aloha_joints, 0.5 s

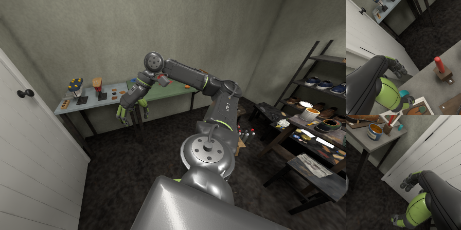R joints 88 98 -64 119 122 -78 -31, 325 -360 1104, 1 1 -100, 58 82 1, 61, tips 15 8 124, 24 85 125, 7 85 125, -10 40 66, -22 40 59. L joints 94 60 -73 95 101 -80 -13, 497 261 1096, -7 8 -99, -64 76 11, 51, tips 15 -14 124, 24 -80 125, 6 -80 125, -10 -41 66, -21 -39 60. Torso joints 423. Base. Head -68 38. Camera 58 -87 1404, 29 -73 -62, -93 -37 0
[1.642, 1.044, -1.276, 1.651, 1.765, -1.394, -0.235, 0.53, 0.015, -0.014, 0.124, 0.024, -0.080, 0.125, 0.006, -0.080, 0.125, -0.010, -0.041, 0.066, -0.021, -0.039, 0.060, 1.536, 1.718, -1.110, 2.071, 2.121, -1.368, -0.535, 0.64, 0.015, 0.008, 0.124, 0.024, 0.085, 0.125, 0.007, 0.085, 0.125, -0.010, 0.040, 0.066, -0.022, 0.040, 0.059, 0.423, 0.000, 0.000, 0.000, -1.188, 0.663]

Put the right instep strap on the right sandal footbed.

[1.642, 1.035, -1.278, 1.645, 1.762, -1.392, -0.233, 0.53, 0.015, -0.014, 0.124, 0.024, -0.079, 0.125, 0.006, -0.079, 0.125, -0.010, -0.041, 0.065, -0.021, -0.040, 0.059, 1.533, 1.715, -1.114, 2.061, 2.120, -1.368, -0.545, 0.64, 0.015, 0.008, 0.124, 0.024, 0.085, 0.125, 0.007, 0.085, 0.125, -0.010, 0.040, 0.066, -0.021, 0.040, 0.059, 0.423, -0.001, 0.002, 0.002, -1.188, 0.664]
